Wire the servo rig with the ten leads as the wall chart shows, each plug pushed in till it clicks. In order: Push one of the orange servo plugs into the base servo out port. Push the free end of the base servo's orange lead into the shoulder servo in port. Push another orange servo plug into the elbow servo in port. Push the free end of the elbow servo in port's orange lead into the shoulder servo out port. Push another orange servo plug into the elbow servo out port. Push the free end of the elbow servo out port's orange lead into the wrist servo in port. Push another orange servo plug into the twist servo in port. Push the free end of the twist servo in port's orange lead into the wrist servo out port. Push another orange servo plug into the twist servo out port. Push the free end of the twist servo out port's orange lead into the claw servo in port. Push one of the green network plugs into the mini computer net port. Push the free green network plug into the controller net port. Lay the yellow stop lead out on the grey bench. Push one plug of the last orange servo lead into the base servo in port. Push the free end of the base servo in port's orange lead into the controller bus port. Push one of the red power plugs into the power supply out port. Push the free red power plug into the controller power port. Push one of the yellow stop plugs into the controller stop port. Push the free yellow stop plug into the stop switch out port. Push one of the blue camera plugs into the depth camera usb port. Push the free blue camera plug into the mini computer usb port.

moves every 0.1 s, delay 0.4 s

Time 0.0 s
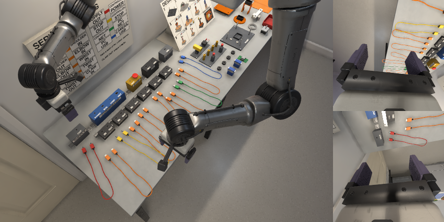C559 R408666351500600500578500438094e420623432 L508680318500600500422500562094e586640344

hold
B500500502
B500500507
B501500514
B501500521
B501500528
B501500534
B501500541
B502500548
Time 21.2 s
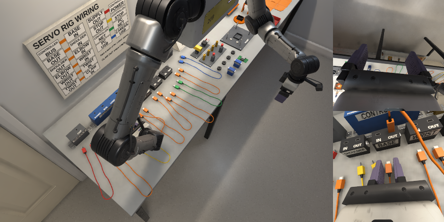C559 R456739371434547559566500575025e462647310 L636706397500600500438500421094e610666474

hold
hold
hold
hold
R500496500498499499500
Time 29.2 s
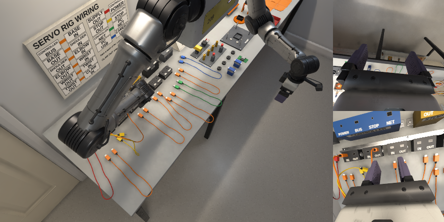C559 R460714392459586532561500579044e445637313 L636706397500600500438500421094e610666474

hold
R500502500501500502500
R499500500
hold
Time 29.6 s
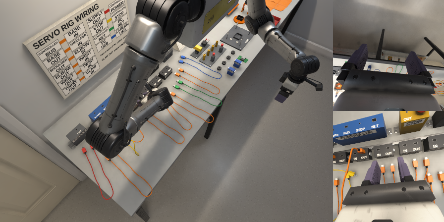C559 R471720398443569544561500579044e457649317 L636706397500600500438500421094e610666474

hold
hold
hold
R500507499504500505481e510505500
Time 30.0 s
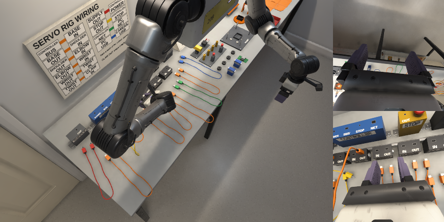C559 R471721398439564547561500579044e459651318 L636706397500600500438500421094e610666474

R501515497508500511500
R504525496510500513500
R503529497510500513500
R501530499507500508500
R500526500
R500519500
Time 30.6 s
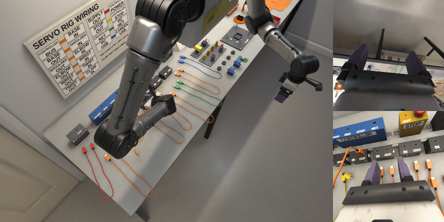C559 R471724397435557550561500579044e462653318 L636706397500600500438500421094e610666474

R500513500499500500500
hold
R500502500
hold
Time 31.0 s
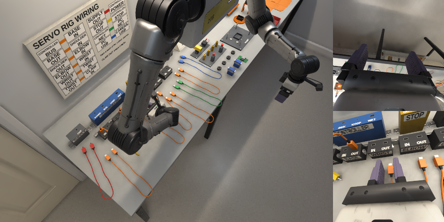C559 R472736397429543555561499579025e469659324 L636706397500600500438500421094e610666474

R500500499500500500475
hold
hold
hold
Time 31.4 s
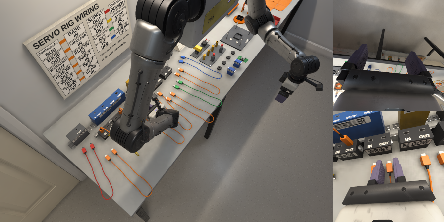C559 R472739397429544555561500579025e470661326 L636706397500600500438500421094e610666474

hold
hold
hold
hold
hold
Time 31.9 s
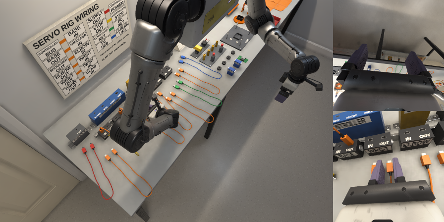C559 R472739397429544555561500579019e470661325 L636706397500600500438500421094e610666474

hold
R499497500498500498500
R499492500497500496500
R498484501494500492500
R498478502491500488500
R497472502489500485500
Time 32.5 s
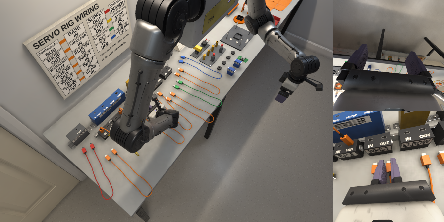C559 R472739397429544555561500579015e470661325 L636706397500600500438500421094e610666474

R497469502489500485500
R498469502489500485500
R499470502489500485500
R498469503489500485500
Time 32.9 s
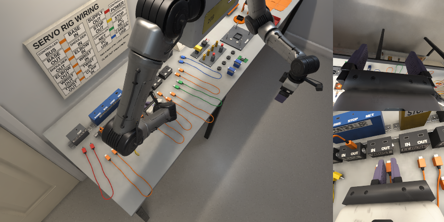C559 R471732397436559549561500579015e465656321 L636706397500600500438500421094e610666474

R497470504489500486500
R496473510489500486500
R495478518489500485500e483499515
R493485526488500485500
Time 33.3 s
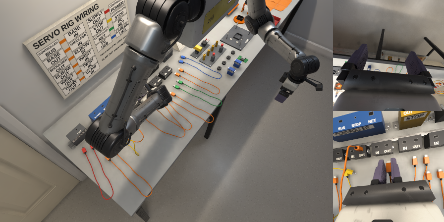C559 R471719398451579538561500579015e456649317 L636706397500600500438500421094e610666474

R491493529488501485500
R491502531489501485500
R491510530489500485500
R494519526489500485500
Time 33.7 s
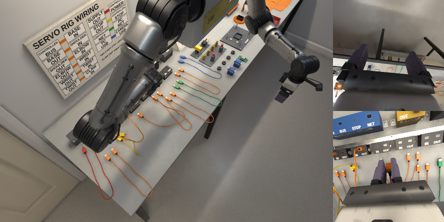C559 R469708403469592524561500579015e447645320 L636706397500600500438500421094e610666474

R495525520489500485500e498511531
R497529511489500485500e501510525
R499529504489500485500e502509521
R500522501491500488500
